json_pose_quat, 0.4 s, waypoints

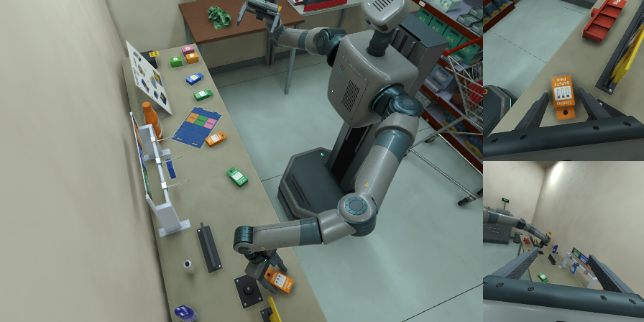R 412 -310 475, 56 82 -7, 81 -53 22, 128. L 637 529 21, -35 40 -85, 76 65 0, 76. Base. Camera 839 711 1093, -19 -55 -81, -94 34 0
{"right": {"position": [0.412, -0.310, 0.475], "rotation": [0.249, -0.604, -0.413, -0.634], "gripper": 0.128}, "left": {"position": [0.637, 0.529, 0.021], "rotation": [0.251, -0.399, -0.874, -0.115], "gripper": 0.076}, "base": [0.000, 0.000, 0.000]}

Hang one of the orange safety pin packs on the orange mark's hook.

{"right": {"rotation": [0.249, -0.604, -0.414, -0.634]}, "left": {"position": [0.637, 0.530, 0.021], "rotation": [0.247, -0.399, -0.875, -0.115], "gripper": 0.047}}
